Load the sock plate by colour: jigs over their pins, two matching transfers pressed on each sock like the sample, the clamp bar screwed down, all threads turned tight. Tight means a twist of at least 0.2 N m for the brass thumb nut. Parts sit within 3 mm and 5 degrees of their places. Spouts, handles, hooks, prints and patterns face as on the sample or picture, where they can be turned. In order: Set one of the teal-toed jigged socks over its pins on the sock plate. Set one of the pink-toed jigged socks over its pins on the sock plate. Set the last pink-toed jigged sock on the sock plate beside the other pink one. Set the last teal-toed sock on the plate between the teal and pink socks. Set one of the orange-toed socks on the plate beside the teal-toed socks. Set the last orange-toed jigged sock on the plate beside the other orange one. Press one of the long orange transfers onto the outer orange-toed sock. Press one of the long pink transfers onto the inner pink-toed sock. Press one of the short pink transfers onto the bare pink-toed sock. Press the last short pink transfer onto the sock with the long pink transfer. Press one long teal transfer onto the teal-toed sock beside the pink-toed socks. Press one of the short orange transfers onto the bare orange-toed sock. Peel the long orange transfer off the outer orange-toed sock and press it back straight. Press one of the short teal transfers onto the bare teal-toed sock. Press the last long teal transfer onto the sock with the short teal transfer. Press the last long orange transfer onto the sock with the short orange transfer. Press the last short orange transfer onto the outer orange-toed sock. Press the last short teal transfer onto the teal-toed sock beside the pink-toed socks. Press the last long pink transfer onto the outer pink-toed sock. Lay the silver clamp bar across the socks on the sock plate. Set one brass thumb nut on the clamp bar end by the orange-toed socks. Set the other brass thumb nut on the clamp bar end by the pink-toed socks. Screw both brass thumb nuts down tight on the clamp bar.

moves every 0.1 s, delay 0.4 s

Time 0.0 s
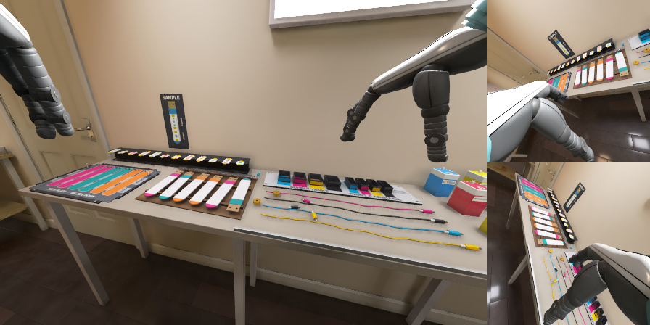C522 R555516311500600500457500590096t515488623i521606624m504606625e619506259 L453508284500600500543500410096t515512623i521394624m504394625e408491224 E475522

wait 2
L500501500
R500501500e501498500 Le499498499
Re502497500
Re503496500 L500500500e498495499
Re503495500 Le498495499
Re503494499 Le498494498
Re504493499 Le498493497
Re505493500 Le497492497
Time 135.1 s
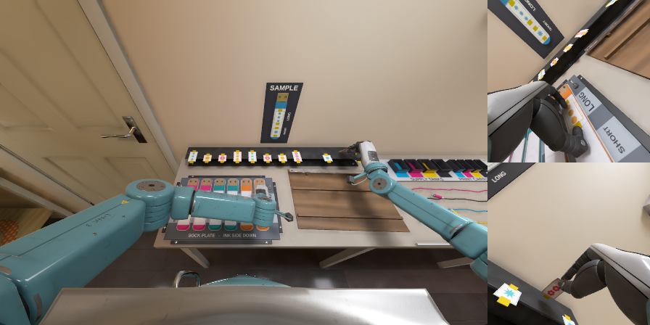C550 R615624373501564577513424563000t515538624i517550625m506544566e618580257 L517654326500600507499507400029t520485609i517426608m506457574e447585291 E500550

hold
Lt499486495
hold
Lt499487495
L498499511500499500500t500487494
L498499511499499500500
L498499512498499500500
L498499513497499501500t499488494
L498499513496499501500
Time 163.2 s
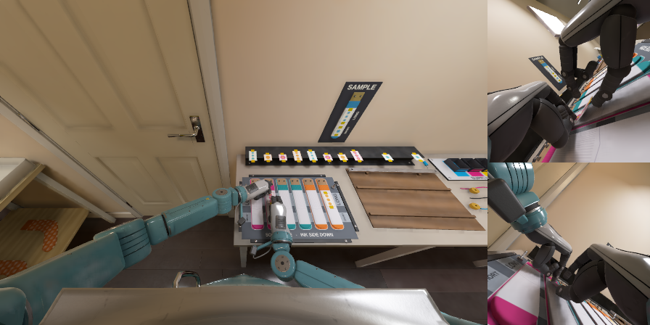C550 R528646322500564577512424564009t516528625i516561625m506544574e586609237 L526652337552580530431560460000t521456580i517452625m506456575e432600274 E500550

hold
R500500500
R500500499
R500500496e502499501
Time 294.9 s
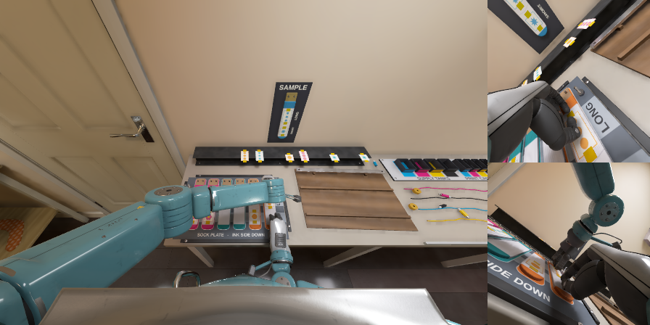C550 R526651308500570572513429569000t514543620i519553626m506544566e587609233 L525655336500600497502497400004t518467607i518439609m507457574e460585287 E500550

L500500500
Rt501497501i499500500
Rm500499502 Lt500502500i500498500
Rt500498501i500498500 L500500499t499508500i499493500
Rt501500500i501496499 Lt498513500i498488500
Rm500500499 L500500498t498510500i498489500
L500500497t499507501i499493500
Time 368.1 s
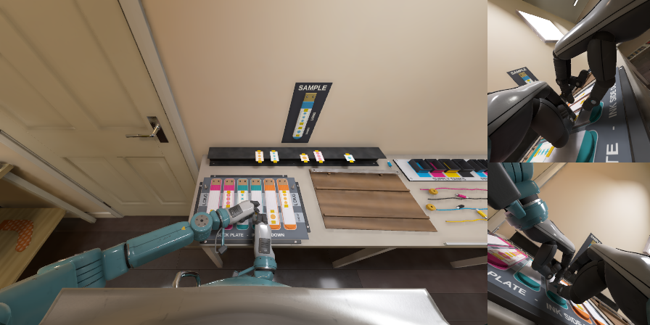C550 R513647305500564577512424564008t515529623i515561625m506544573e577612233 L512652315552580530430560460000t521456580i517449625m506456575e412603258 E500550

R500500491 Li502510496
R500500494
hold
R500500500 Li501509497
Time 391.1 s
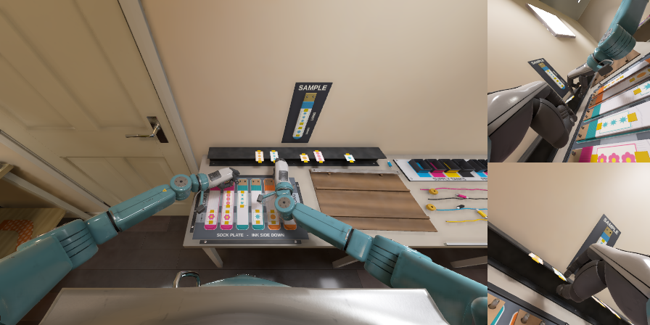C550 R536641364501564577513424564009t515529625i515564626m506544575e582602265 L493640342551581529430559460000t521456580i518455624m506457575e405593270 E500550

R500498505t500506500i501494500
Rt500506500i501494500
R500499500t500506500i501494500
R500498500t500502499i500497499
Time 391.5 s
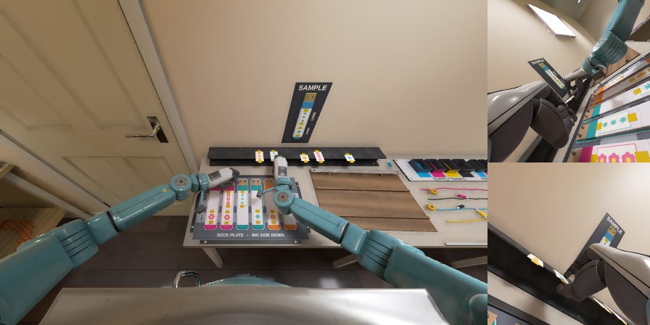C550 R536640369501564577513424564003t515534625i515560626m506544575e579601268 L493640342551581529430559460000t521456580i518455624m506457575e405593270 E500550

Rt501505497i501494497m500500498
Rt501504498i501494497m500500497
Rt501505498i501497498m500500497
Ri500498498m500500497
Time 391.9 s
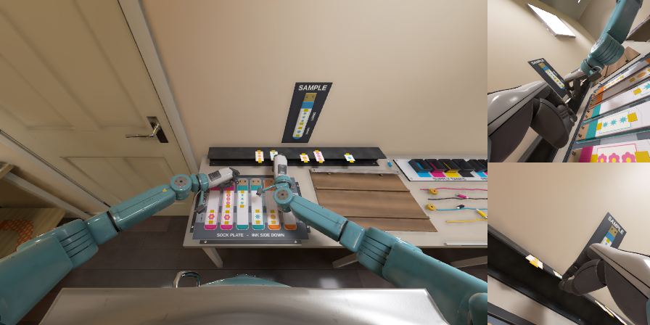C550 R535640370501564577513424564000t515539625i516555626m506544575e579601268 L493640342551581529430559460000t521456580i518455624m506457575e405593270 E500550

Rm500500497
R500500499m500500497
R500499500
R500496501m500500497
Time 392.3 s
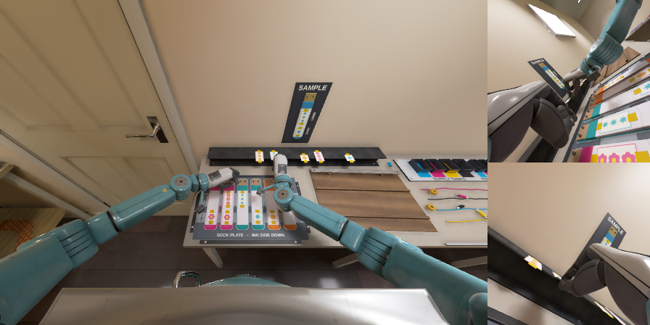C550 R536639370501564577513424563000t515539624i517552626m506544572e579601268 L493640342551581529430559460000t521456580i518455624m506457575e405593270 E500550

R500493502
R500489504
R500486505
R500483505
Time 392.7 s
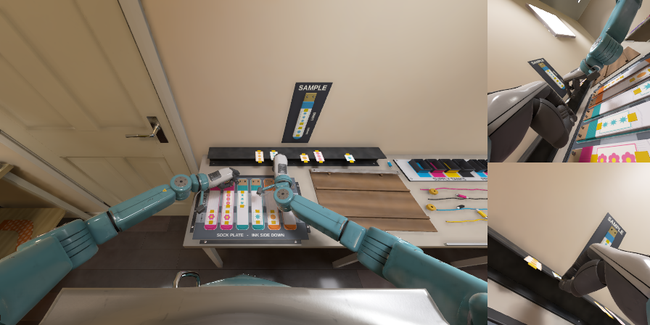C550 R536639370501564577513424563000t515539624i517552626m506544569e579601268 L493640342551581529430559460000t521456580i518455624m506457575e405593269 E500550

R500479504e508495505
R497478497
R492482487
R485490474
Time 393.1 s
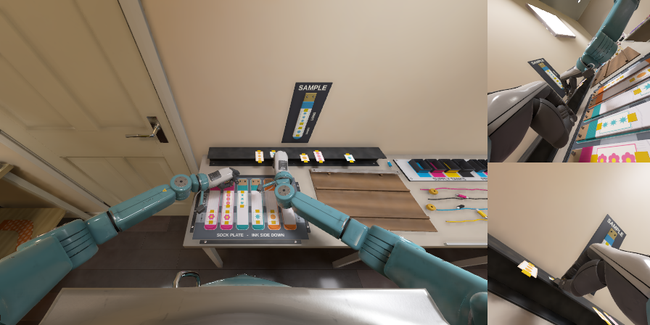C550 R536635372501564577513424564000t515539624i517551625m506544566e580600269 L493640342551581529430559460000t521456580i518455624m506457575e405593270 E500550

R478499461
R473506453
R471508450500499500500
R472508451e491511478
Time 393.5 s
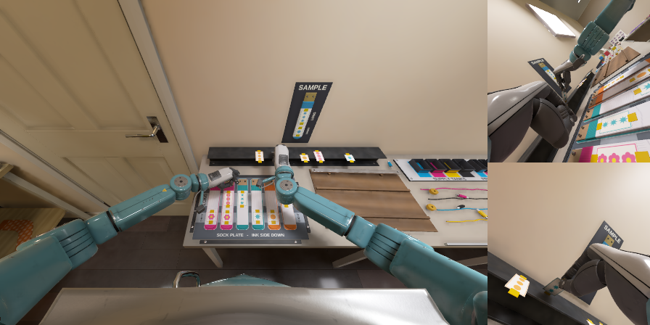C550 R534626370501564576513424564000t515539624i517551625m506544566e583599269 L493640342551581529430559460000t521456580i518455624m506457575e405593270 E500550

R473509452e489510479
R478512457e489510480 L502500500499500501500
R484518465e491509482 L505501501498500502500
R492519475 L510502503497500504500
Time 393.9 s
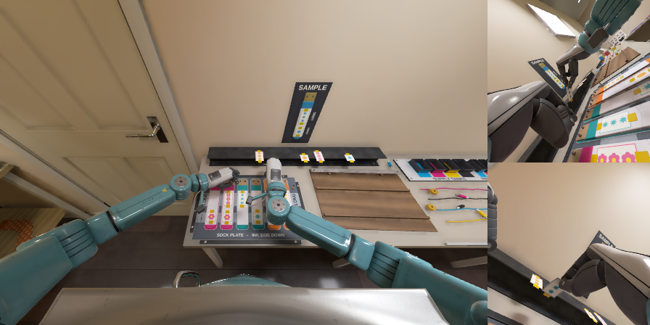C550 R522628349500565576513424564000t515539624i517551625m506544566e581606258 L493640342551581529430559460000t521456580i518455624m506457575e405593270 E500550

R497518484 L517503504496500507500
R499516489 L521503505495500509500
R500515492 L522504505494500510500
R501515491 L521505505494500510500
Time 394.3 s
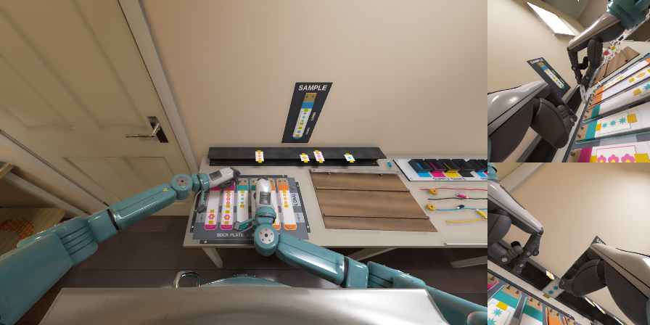C550 R514633334500564576513424564000t515539624i517551625m506544566e578609252 L494640342550582528429557459000t521456580i518455624m506457575e405592272 E500550

R501513491 L514505506495500509500
R500509492 L506503504
R499506493 L501502501499500502500
R499504495
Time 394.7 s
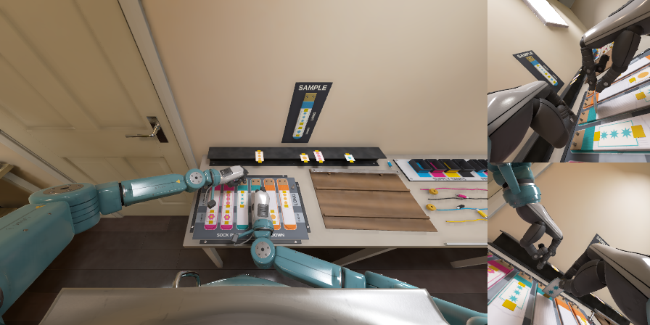C550 R514640328500564577513424564000t515539624i517551625m506544566e576610248 L502642343540589522423546456000t521456580i518455624m506457575e410578289 E500550

R500502498
R501501500 L501500499
hold
hold
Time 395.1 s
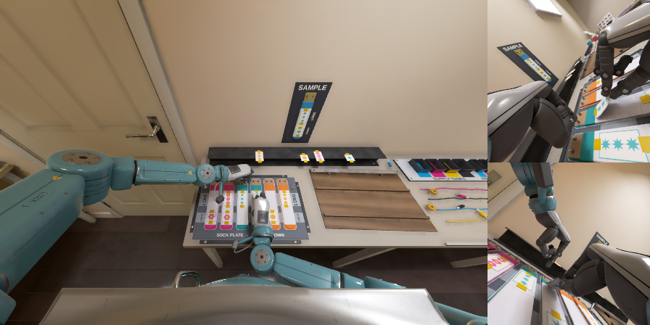C550 R514644324500564577513424564000t515539624i517551625m506544566e576611246 L505643345533593519420538454000t521456580i518455624m506457575e418568297 E500550

L500500499
R500500500 L501502496501500498500
L502503493503500495500
R499501499 L502504489504500493500
